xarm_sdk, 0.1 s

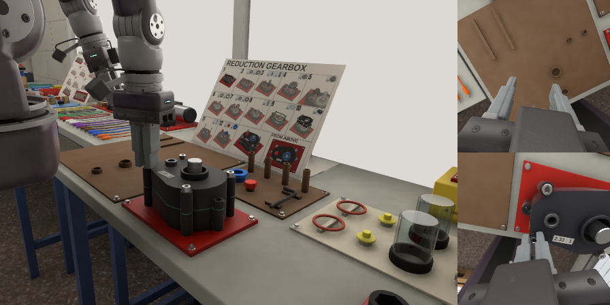R 285 -112 979, 0 -1 -100, 40 -92 1, 11. L 374 192 1047, 25 -17 -95, -59 -80 -1, 57. Base. Camera 13 -607 1168, 66 69 -30, 73 -69 3
right.set_servo_cartesian([285.2, -111.8, 978.6, 179.5, 0.2, 23.6])
right.set_gripper_position(95)
left.set_servo_cartesian([373.9, 192.4, 1047.1, -179.6, -17.5, -36.5])
left.set_gripper_position(513)
base.move(0.0, 0.0, 0.0)

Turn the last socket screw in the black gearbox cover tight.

right.set_servo_cartesian([286.7, -111.2, 979.1, 179.5, -0.2, -5.9])
right.set_gripper_position(1)
left.set_servo_cartesian([374.2, 192.1, 1047.0, -179.6, -17.5, -36.5])
base.move(0.2, 0.1, 0.0)
